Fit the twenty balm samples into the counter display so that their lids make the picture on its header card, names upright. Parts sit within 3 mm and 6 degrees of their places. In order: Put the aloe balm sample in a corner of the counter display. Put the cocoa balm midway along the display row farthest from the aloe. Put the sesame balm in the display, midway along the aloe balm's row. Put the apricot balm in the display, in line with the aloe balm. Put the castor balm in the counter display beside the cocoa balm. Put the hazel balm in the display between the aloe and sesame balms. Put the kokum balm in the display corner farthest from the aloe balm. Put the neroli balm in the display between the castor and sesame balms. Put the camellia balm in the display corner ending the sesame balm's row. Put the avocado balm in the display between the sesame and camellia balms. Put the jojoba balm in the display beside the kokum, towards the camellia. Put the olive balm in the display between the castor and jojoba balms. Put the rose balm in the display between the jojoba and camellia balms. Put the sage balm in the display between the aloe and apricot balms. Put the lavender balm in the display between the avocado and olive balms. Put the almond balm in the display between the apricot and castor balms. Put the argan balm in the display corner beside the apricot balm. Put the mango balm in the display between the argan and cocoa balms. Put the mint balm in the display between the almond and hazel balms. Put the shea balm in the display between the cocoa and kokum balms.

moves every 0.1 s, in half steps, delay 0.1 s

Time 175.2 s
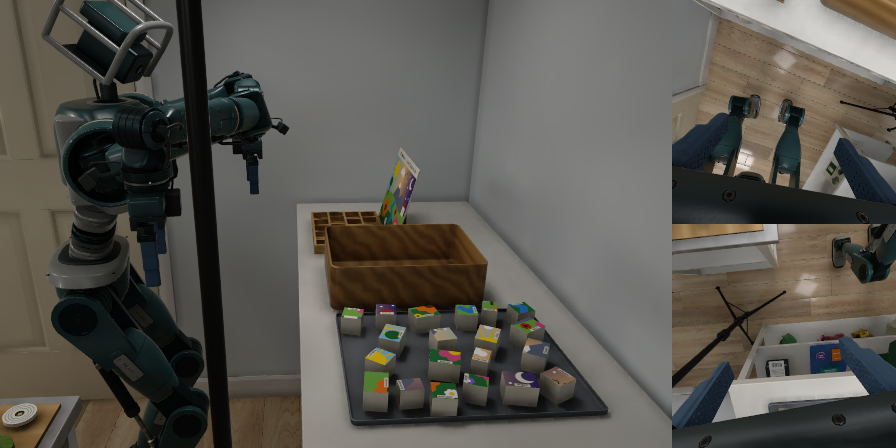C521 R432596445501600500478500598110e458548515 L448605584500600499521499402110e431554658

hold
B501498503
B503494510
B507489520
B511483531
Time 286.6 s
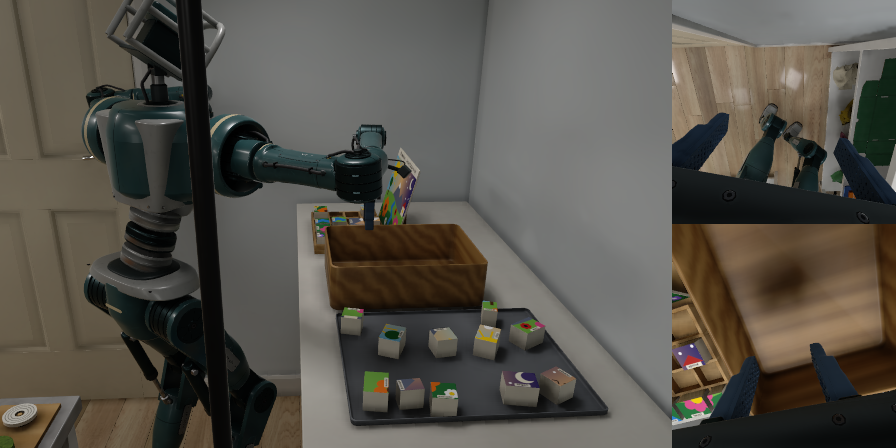C521 R523625566500600500501500400054e508570492 L397615681500600500598500481110e322568679

R523498386e412460421
R523498386e414470435
R523500386498502499500e416476445
R521500385
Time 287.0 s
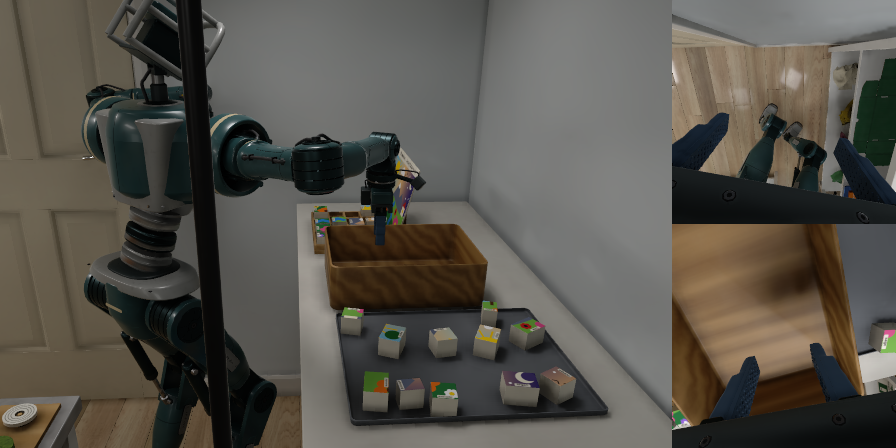C521 R527625545500600501499501400054e494564480 L397615681500600500598500481110e322568679

R520500387498502499500
R520500387500502500500
R521502385499504502500e440494477
R520510387e451500482
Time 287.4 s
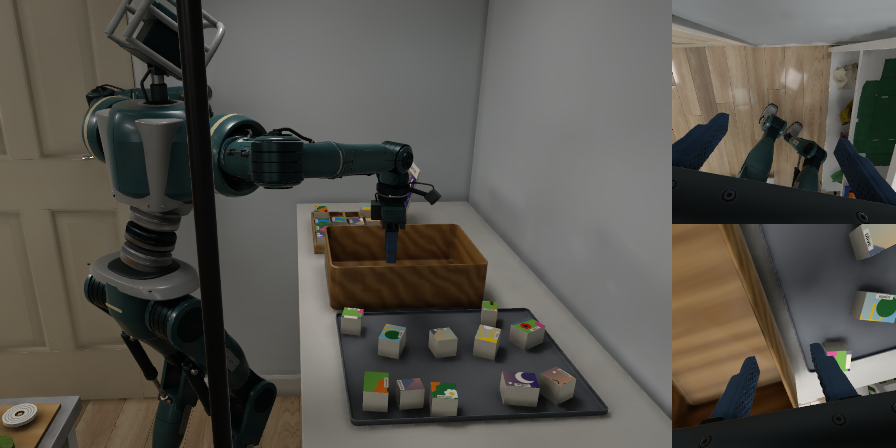C521 R532625521500600501497501400054e477560472 L397616681500600500598500481110e322568679

R519518389498502499500e460504487
R519524389e467506490
R519526389498502499500e477508493
R521526390e489514495
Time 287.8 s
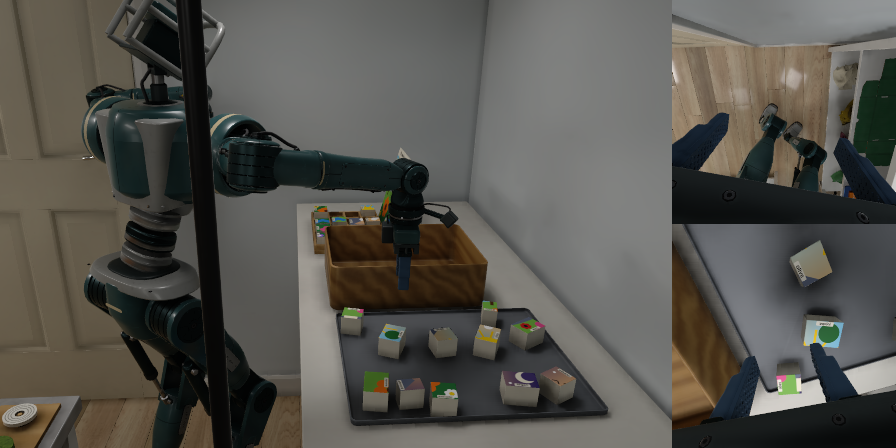C521 R536630495500600500495500400054e467561469 L397616681500600500598500481110e322569679

R521526390500502500500
R521528390500502500500
R523528391498502499500
R523526391498502499500
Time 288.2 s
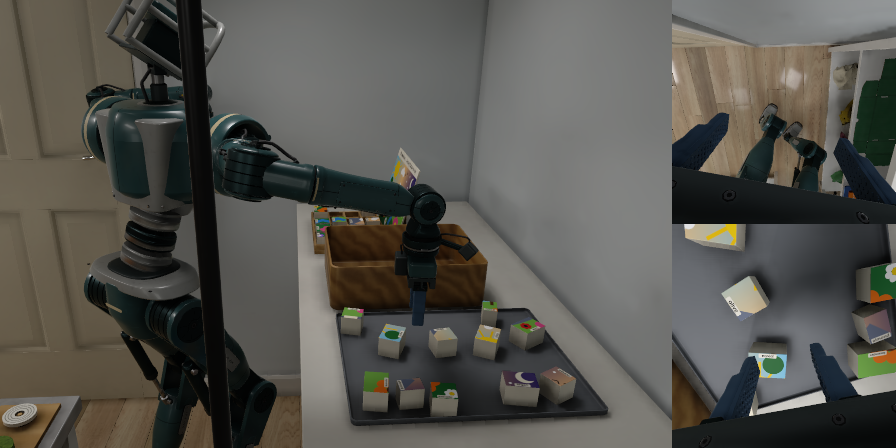C521 R541636471500600501494501400054e467564468 L397615681500600500598500481110e322568679

R525526392498502499500e531528504
R525526394498502499500e538532508
R526526403498502499500e550536511
R520520423
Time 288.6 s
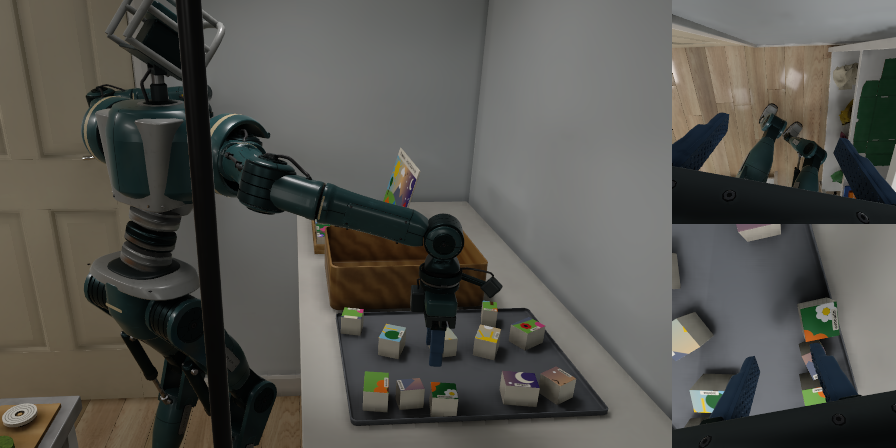C521 R545641451500600500492500400054e473569469 L397615681500600500598500481110e321568679

R515512447
R509506473
R504502491
R503500499500502500500
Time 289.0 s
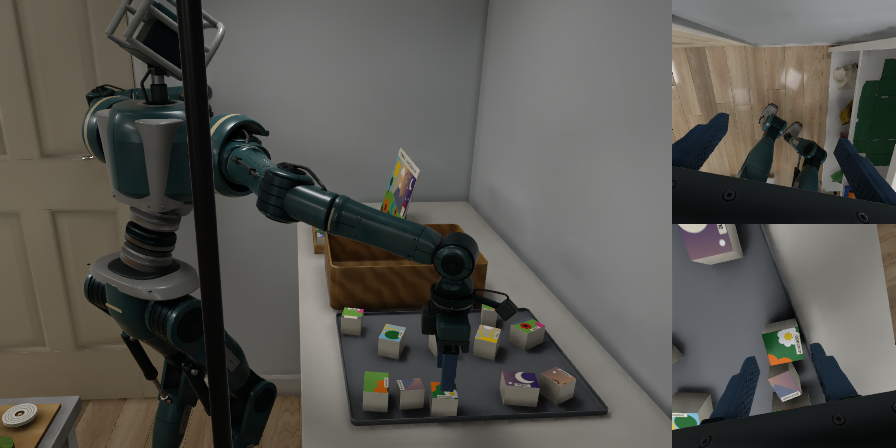C521 R548643442500600500492500400054e480574472 L397615681500600500598500481110e322568679

hold
hold
hold
hold
R500518500
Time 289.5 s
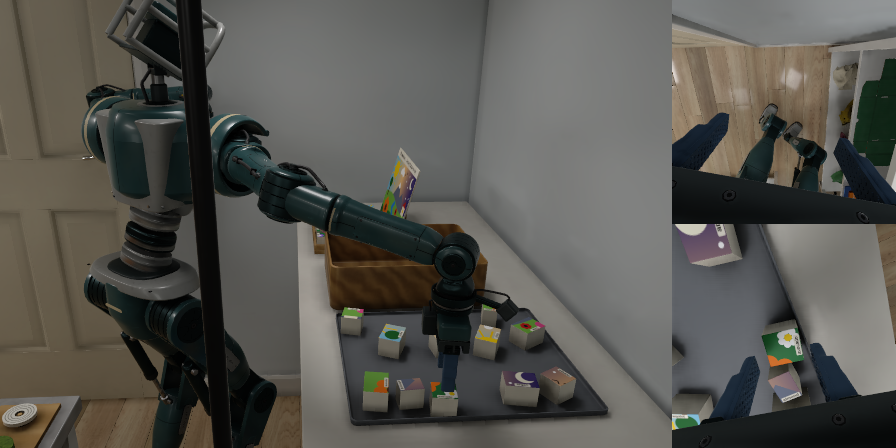C521 R548643442500600500491500400054e480574472 L397615681500600500598500481110e322568679

R502534501
R502542501
R500538500499500502495
R498528499
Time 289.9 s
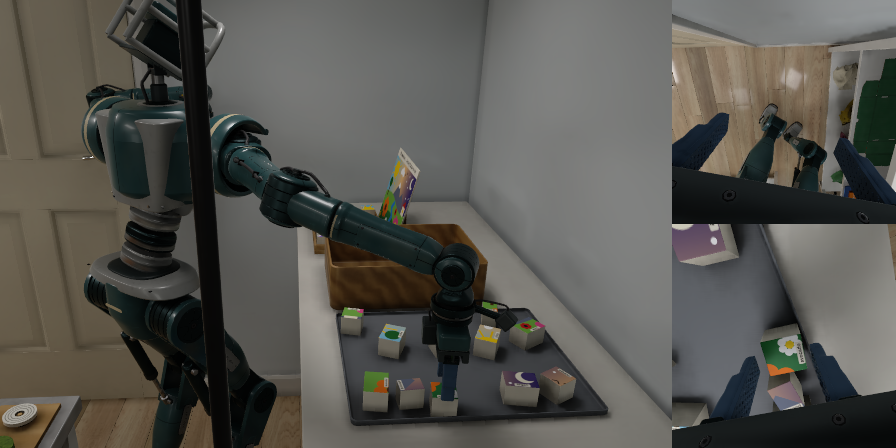C521 R548650442500600500491500400054e482577473 L397615681500600500598500481110e322568679

R500516500
R500506500
hold
R500500500
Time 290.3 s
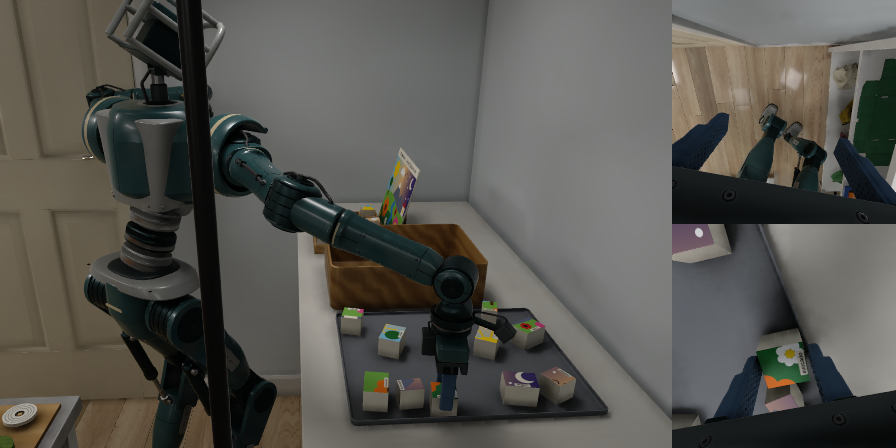C521 R548653442499600500491500400049e483578473 L397615681500600500598500481110e322568679

R500500500500500500490
hold
R500502500
hold
